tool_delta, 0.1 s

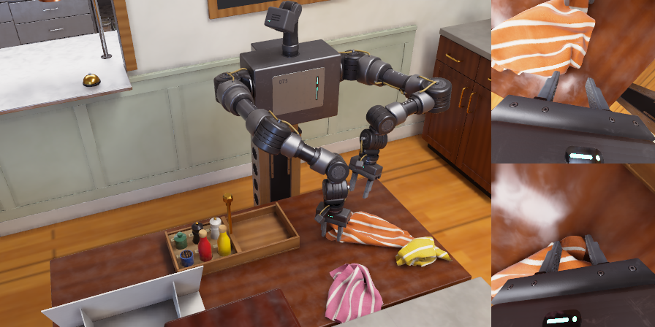R 249 1254 1330, 0 100 0, -88 0 47, 46. L 362 1165 1462, -20 96 -18, -68 -1 73, 50. Base. Camera 1272, -3 57 82, 100 4 0

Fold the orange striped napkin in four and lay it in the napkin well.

R500500502 L500500500 B500500500
